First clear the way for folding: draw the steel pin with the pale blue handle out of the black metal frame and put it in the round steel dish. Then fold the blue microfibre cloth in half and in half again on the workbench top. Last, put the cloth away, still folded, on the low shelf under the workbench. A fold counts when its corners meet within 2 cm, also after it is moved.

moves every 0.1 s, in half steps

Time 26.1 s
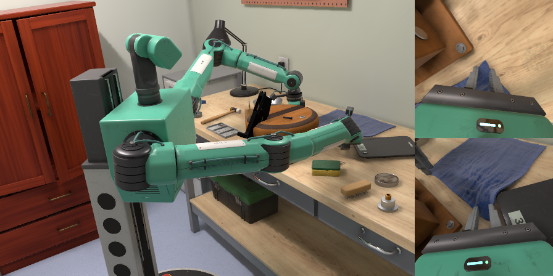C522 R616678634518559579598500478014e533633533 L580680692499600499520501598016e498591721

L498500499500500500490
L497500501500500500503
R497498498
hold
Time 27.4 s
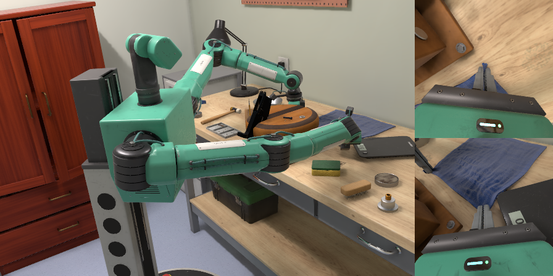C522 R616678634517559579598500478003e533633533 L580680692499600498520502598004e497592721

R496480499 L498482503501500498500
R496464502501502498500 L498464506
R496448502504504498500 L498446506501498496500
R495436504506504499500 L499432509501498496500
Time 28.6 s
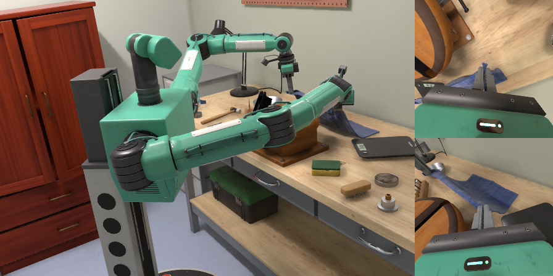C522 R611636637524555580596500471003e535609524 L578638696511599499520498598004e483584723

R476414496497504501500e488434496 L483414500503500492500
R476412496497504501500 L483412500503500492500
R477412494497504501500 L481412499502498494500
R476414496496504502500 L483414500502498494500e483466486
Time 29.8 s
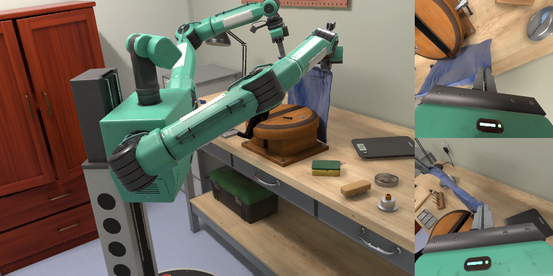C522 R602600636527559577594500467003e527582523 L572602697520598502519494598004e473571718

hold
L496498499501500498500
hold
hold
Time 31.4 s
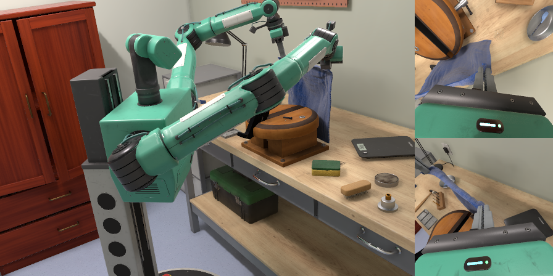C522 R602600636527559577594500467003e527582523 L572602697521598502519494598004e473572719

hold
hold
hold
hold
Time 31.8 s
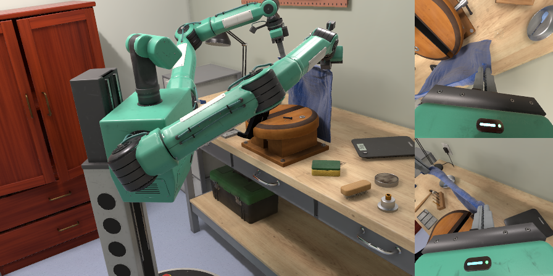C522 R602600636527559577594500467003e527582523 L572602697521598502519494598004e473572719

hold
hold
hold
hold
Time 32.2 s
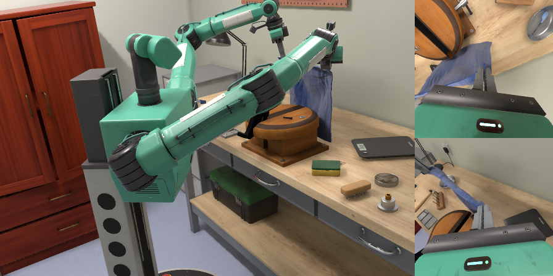C522 R602600636527559577594500467003e527582523 L572602697521598502519494598004e473572719

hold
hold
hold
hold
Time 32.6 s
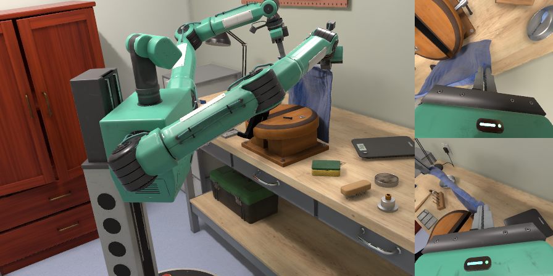C522 R602600636527559577594500467003e527582523 L572602697521598502519494598004e473572719

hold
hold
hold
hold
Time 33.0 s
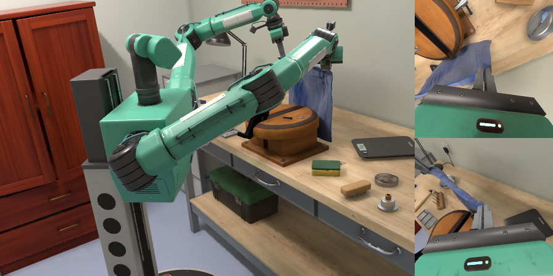C522 R602600636527559577594500467003e527582523 L572602697521598502519494598004e473572719

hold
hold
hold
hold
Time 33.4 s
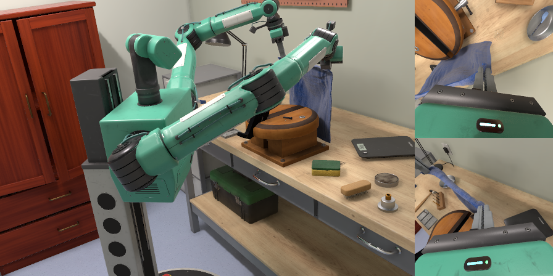C522 R602600636527559577594500467003e527582523 L572602697521598502519494598004e473572719

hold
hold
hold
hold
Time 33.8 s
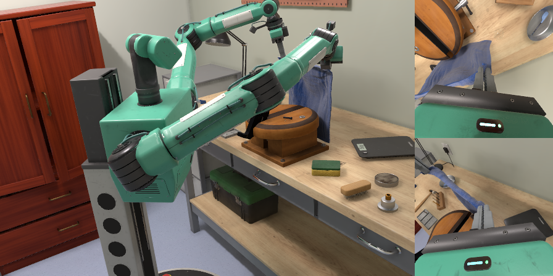C522 R602600636527559577594500467003e527582523 L572602697521598502519494598004e473572719

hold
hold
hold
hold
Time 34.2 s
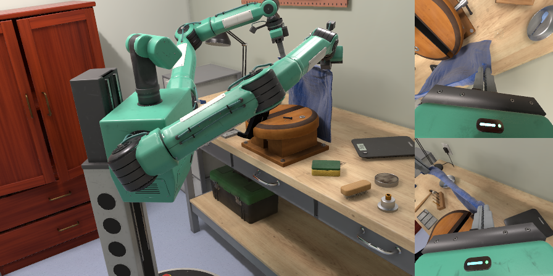C522 R602600636527559577594500467003e527582523 L572602697521598502519494598004e473572719

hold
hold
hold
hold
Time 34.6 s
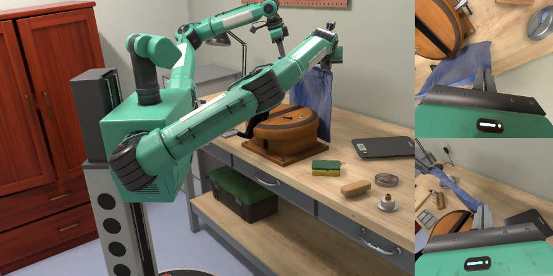C522 R602600636527559577594500467003e527582523 L572602697521598502519494598004e473572719

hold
R501506496500502500500 L498506499
R504516498503504499500 L501516498502500501500
R513528502507508497500 L511530502501500503500
R523538506508510496500 L522540508499502504500
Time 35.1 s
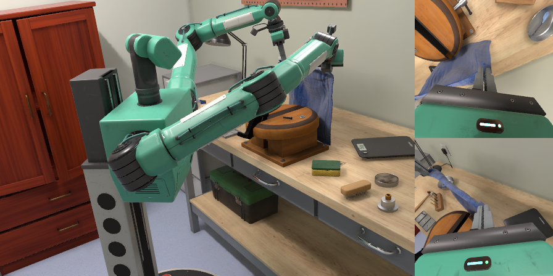C522 R604604636529557577594500465003e528584522 L573605697520598502520494598004e474573719

R533546513512512494500 L534548514501502506500
R539550517515516493500 L542552519501504506500
R542550519517516492500 L547552523502506504500
R542548519516516491500 L551550525502508504500
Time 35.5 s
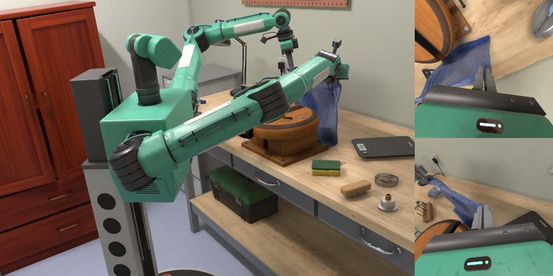C522 R612615640539547579590500456003e531592525 L582617701515599501523495597004e482575719

R540550520516514491500 L552548526501508506500
R536552518513512492500 L552550526501508506500
R533554515513510492500 L549554524502508504500
R527556514512508494500 L544558521502508504500
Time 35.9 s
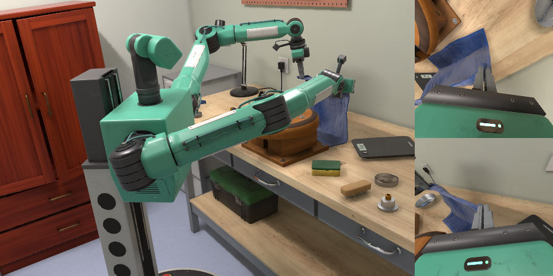C522 R621626645548536580586500448002e533603530 L593629707511599501528496596004e494576716

R518562510509504494500 L539562517501506503500
R514566505509502494500 L533566513501506503500
R508570503508502496500 L525570510501504503500
R504572501505502496500 L515572506501504503500e536518491
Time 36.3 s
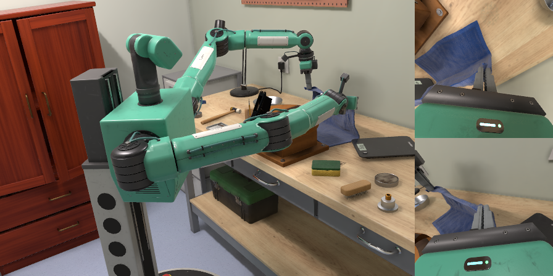C522 R625642647551529581584500447002e534618533 L601644711508600501532497595004e503580713

R497570501501498498500 L503570502
R491568496497494501500 L491564496500500500500
R482558490492490504500 L476558489499498502500
R477548484488486506500 L466548482501496503500
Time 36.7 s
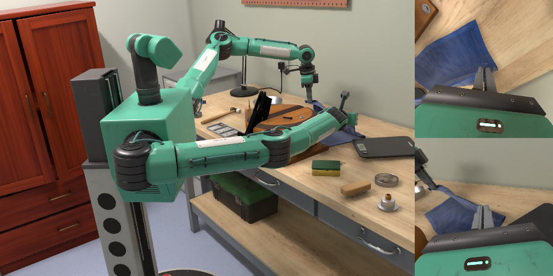C522 R624657647547531582587500450002e533630534 L600659710506600501532498595004e505584715

R471538482483480508500 L456536479499496504500
R465530483483476508500 L450528478498496506500
R465522483484476506500 L453522480500494507500
R470518484487478505500 L459516482501494506500
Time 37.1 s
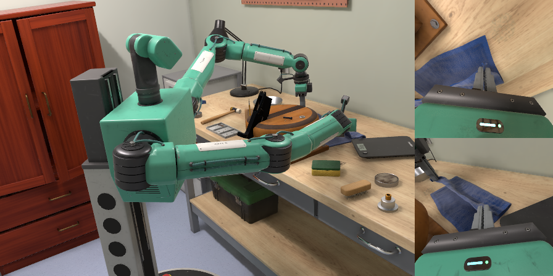C522 R618664643532543584594499465003e534633532 L591666706502600500528499596004e500586718

R479512485489484505500 L470510487499496504500
R482506490493490503500 L481504492
R489500495497494501500 L491500496
hold
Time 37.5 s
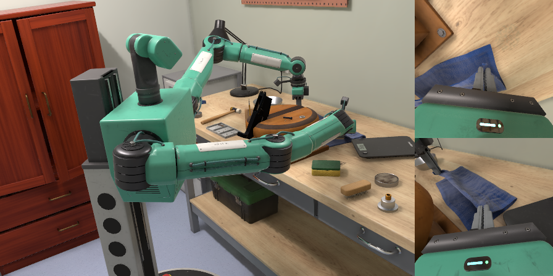C522 R615667642524548584596500473002e534633531 L587668704501600500527500596004e498587719

hold
hold
hold
R492500497499498504500 L493500500500502500500
R486504495499496509500 L489506502500504500500
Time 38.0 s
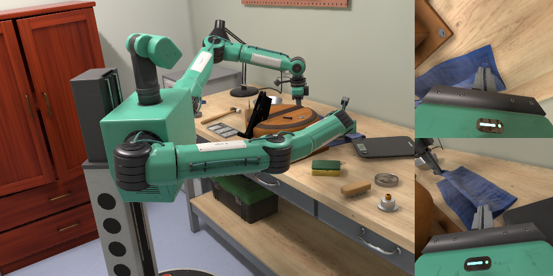C522 R615667642523549584596501473002e534633532 L587668704501600500527500596004e498588720

R477510494499494516500 L484514506500506500500e501506503
R471516492500492522500 L483520508502510501500
R468518493500494524500 L483522508502512501500
R468520493500496522500 L482524509500512500500
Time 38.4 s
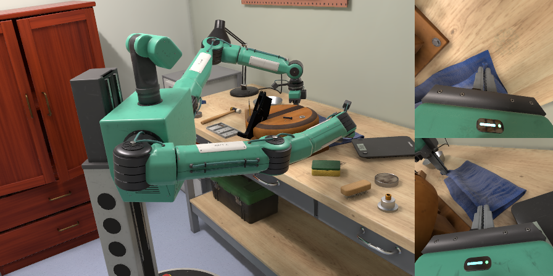C522 R610671641511551585596515478002e533635533 L584673705500600500533500594004e496590721

R470518494499498519500 L483520508500512500500
R473516493499500516500 L484518506500510500500
R481512492498500511500 L488512504502508501500
R488508492498500506500 L492508504503506499500
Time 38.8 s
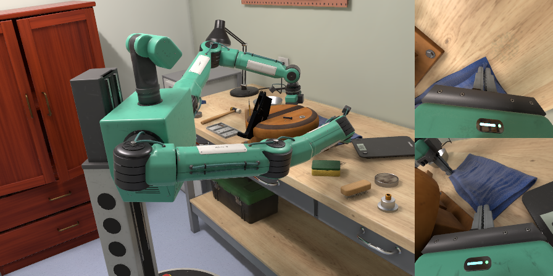C522 R605675641505553585594526479002e533637531 L581677706500600500540500592004e494593723

hold
hold
hold
L493496500
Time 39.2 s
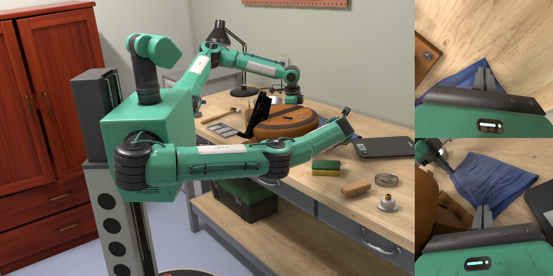C522 R604675641504553585594527479002e533637531 L581678707501600500541500591004e493594724

R498496496500500500510 L491496499500500500510
R496496495500500500506 L489496498500500500505
R496496495500500500510 L489496498502500501515
L493494495
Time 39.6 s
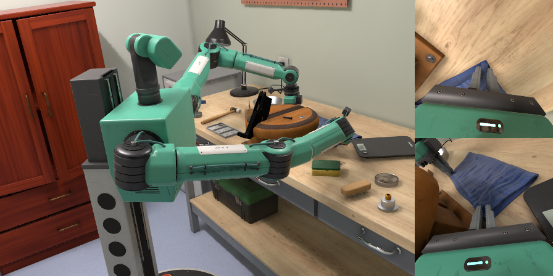C522 R604675640504553585594528479019e533637531 L580678706500600500541500591023e492594724

R498494499500500500521 L497492498500500500521
R498488499 L498486499
R499480497499498497500 L498476499500498500504
R505470493 L501460496500496500500
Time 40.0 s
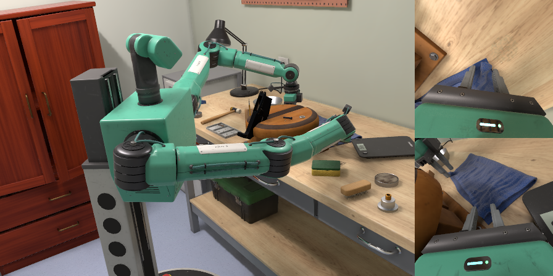C522 R605673640503553585594527479030e533636531 L580674706500600500540500592039e492593724

R508458488499498494503 L503450492500492500505
R515448479498498492500 L512446482500482500500
R521440466500498490500 L522444471500474500504
R523436455501498488500 L529448462500468500500
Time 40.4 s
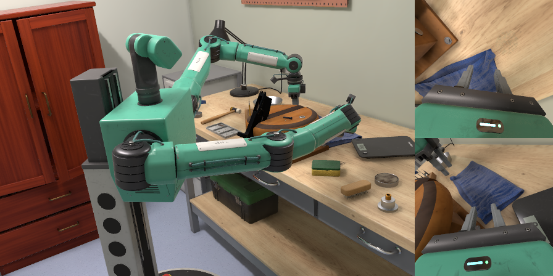C522 R609662635505553584596521481033e534630529 L584663702500600500526500597048e494587721

R528434449500500486504 L532452457501464498500
R530436438500502486500 L533462452501464498500
R530440431499502487500e505466457 L531472451503464499503
R533444423501502488500e503470456 L531482448503464499500
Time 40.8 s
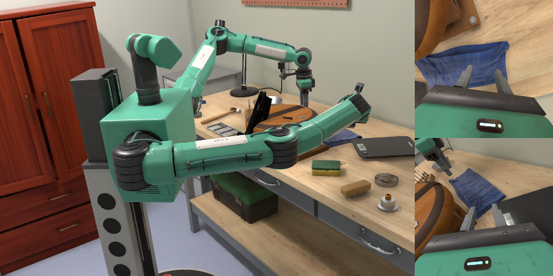C522 R616649622512553584597511479037e536623519 L592656692500600502499498600051e503577712

R532446418501502491500 L530486446503464499500
R532446415501504491500 L530486446503464499500
R532446415501504491503 L531486448504466501500
R532446415501504491500 L525488457503472499500e542478449
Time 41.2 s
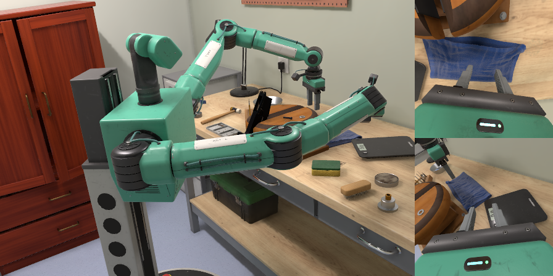C522 R624637603518551584597505477040e536617507 L599654681498600505473495596051e512570702

R532448418501504491500 L516492470503480499500
R525456435500502493500 L506494485500490500500
R516468453499502494500
R507484476 L497498501
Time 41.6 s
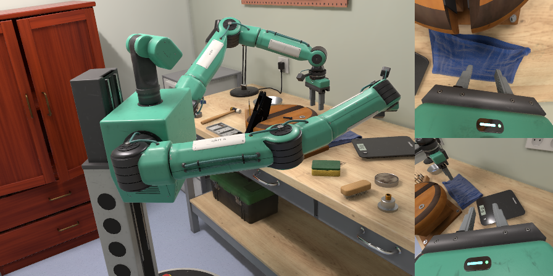C522 R630630591522550584597500475040e536614501 L601654678498600505466495594051e516568697

R500492490501500498500
hold
hold
R496498499 L494500505500504500500
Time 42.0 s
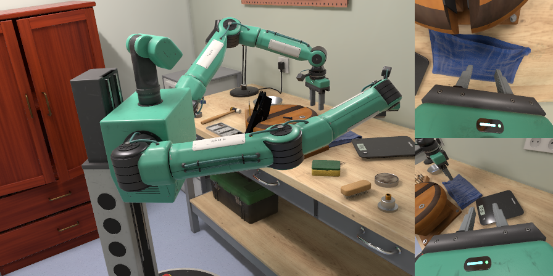C522 R630629590522550584597500475040e536614501 L601654678498600505467495594051e516568697

L489504512500510500495
L484508523498518499500
L480512530498526499494
L476518535497530501500
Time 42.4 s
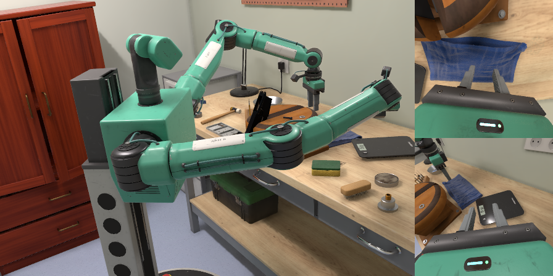C522 R630630591522550584597500475040e536614501 L597656684499600504482496598041e512571702

L475518536497532501495
L476516539498532499500
L474516538498532499496
L474518538497532501500
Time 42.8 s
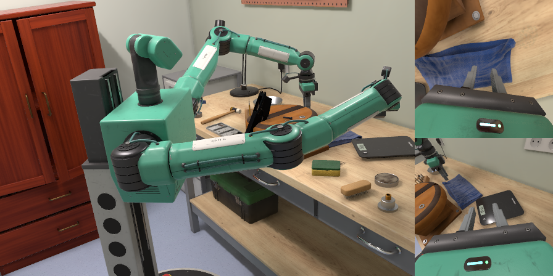C522 R630630590522550584597500475040e536614501 L592661692500600502506498600032e506577711

L476520539497532501496
L477522537498530499500
L475526536500530500500
L475530536500528500500e484528520
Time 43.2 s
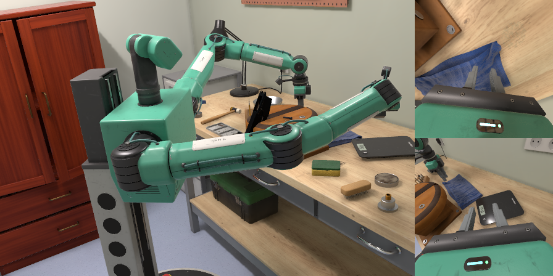C522 R630630591522550584597500475040e536614501 L588667700500600500529500596028e500585718

L478530531500526500500
L482524522500520500500
L488514514502512501497
L493506507502506501500
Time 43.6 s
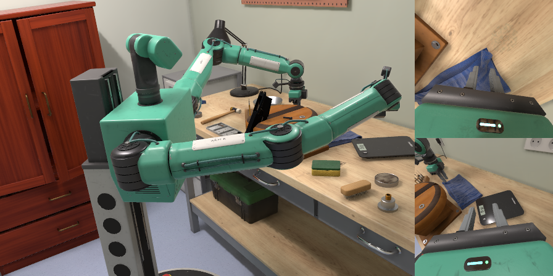C522 R630630591522550584597500475040e536614501 L585672705500600500541500591025e497590721

hold
hold
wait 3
L497502498501500498503
L497508498
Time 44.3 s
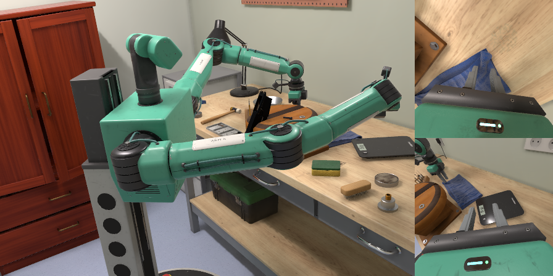C522 R630630590522550584597500475040e536614501 L585673705500600500541500591028e497590721

L495514497
L495518497
L497520498
L498518499
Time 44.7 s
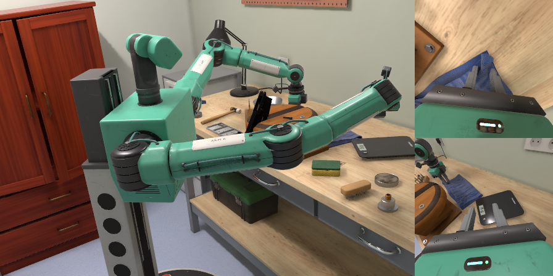C522 R630630590522550584597500475040e536614501 L585677705500600501541499591028e497592721

L498514499
L497510498
L497504498
hold
hold
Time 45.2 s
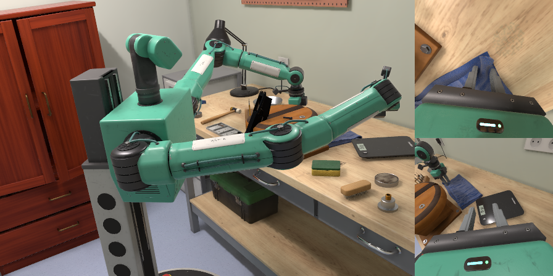C522 R630629590522550584597500475040e536614501 L585679705500600501541499591028e498592721

L497500498500500500508
L495500497500500500515
L495498497
L495498497500500500507
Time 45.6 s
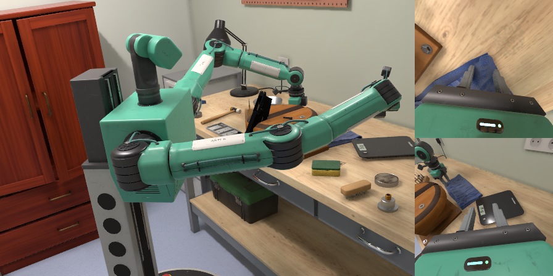C522 R630630590522550584597500475040e536614501 L585679704500600501541499591050e498592721

hold
L495500497
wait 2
L497498498
hold
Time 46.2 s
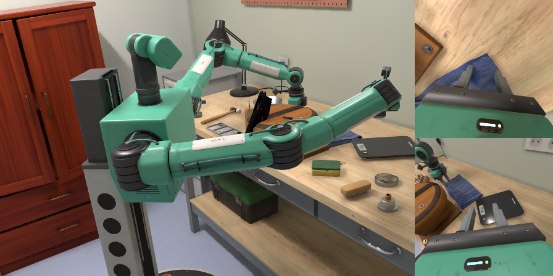C522 R630630590522550584597500475040e536614501 L585679704500600501541499591050e498592721

L497498498500500500503
hold
L495496497
L495486497
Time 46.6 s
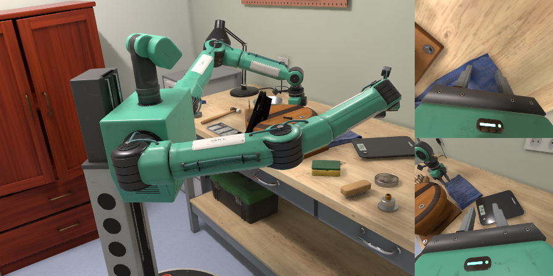C522 R630630590522550584597500475040e536614501 L584679704500600500541499591053e498592721

L497476498
L502466494500496500500
L505460489500490500500
L512458479500480500500
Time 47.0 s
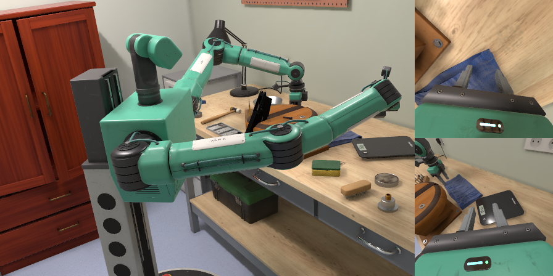C522 R630630590522550584597500475040e536614501 L585672702500600500536500593053e497590721

L518460474500470500500
L522460469500466500500
L520462470500466500500
L517468475498472499500
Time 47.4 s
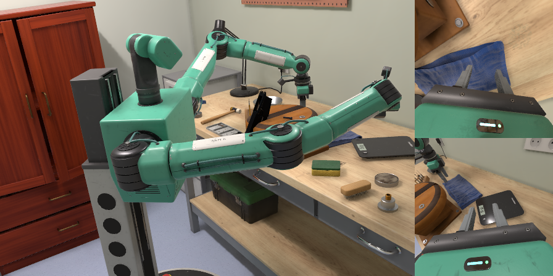C522 R630630590522550584597500475040e536614501 L590664696500600500513500599053e502583716

L510476482498480499500
L504486491500490500500
hold
hold
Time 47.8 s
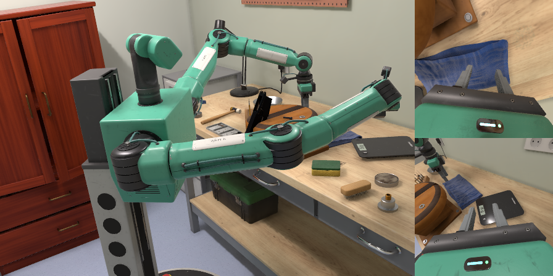C522 R630630591522550584597500475040e536614501 L592662695500600500506500600053e504580713

hold
L502496489501498498500
L508494478503494499500
L516492460506490502500
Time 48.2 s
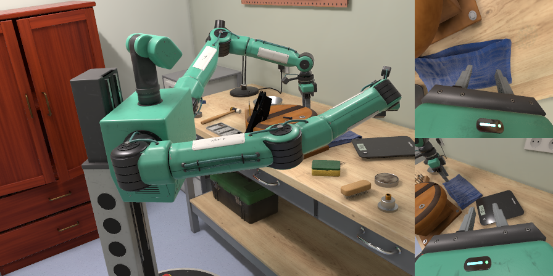C522 R630629591522550584597500475040e536614501 L593662692500600502503498600053e505579712

L524490444509488501500
L531488427509484501500e562460431
L534488419511480502500
L537488414511480502500
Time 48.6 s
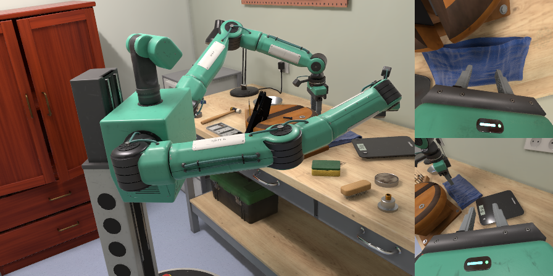C522 R630630590522550584597500475040e536614501 L601660676497600509490490599053e517571698

L536494416511482502500e569502436
L535502417511482502500e568528450
L536512420509482504500e568538450
L534518419509484504500e570534437
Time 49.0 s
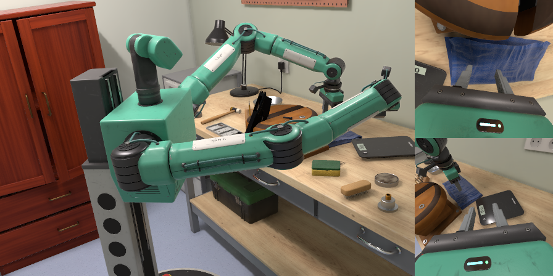C522 R630630591522550584597500475040e536614501 L609662659492598516477482596053e531573686

L534522419511486505497e568534430
L528522427509488504500e561536433
L525520439508490503500e551544448
L517512458504492501500e536534462
